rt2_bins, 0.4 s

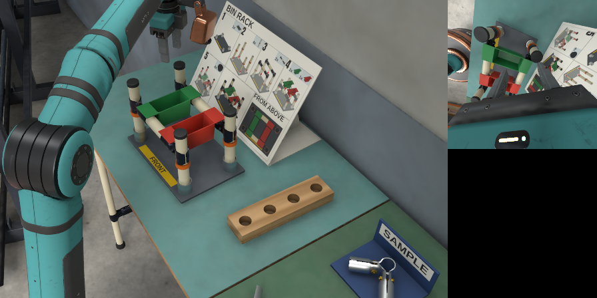R 787 59 1076, 1 0 -100, 100 0 1, 60. Camera -215 -468 1798, 68 26 -69, 35 -94 0

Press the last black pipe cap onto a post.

0 93 128 154 127 130 128 116
